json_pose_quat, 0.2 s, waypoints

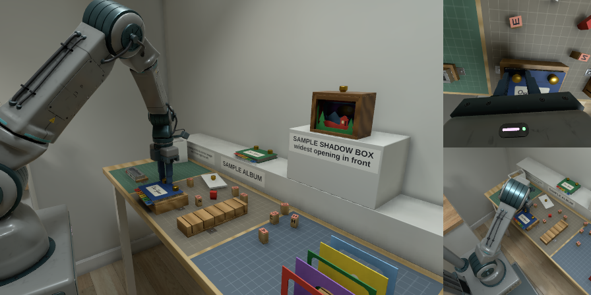R 475 244 62, -1 1 -100, 24 -97 -1, 34. Base. Camera 198 -605 408, 50 83 -26, 86 -52 -2
{"arm": {"position": [0.475, 0.244, 0.062], "rotation": [0.005, -0.993, -0.118, 0.003], "gripper": 0.034}, "base": [0.000, 0.000, 0.000]}

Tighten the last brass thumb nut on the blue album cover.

{"arm": {"position": [0.474, 0.244, 0.062], "rotation": [0.006, -0.937, -0.350, 0.001]}}
